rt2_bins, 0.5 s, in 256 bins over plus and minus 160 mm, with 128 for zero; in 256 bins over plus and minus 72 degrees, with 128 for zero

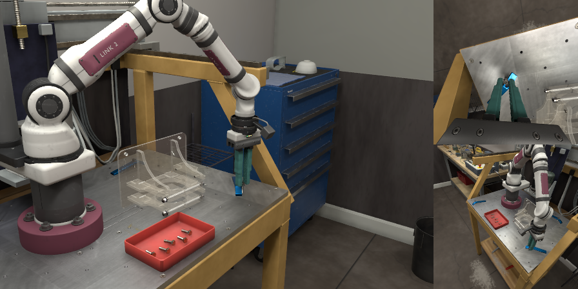R 405 -197 35, 0 0 -100, -94 33 0, 13. Camera -449 -737 483, 76 56 -33, 59 -81 1

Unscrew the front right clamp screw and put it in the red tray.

0 129 128 128 128 128 24 212
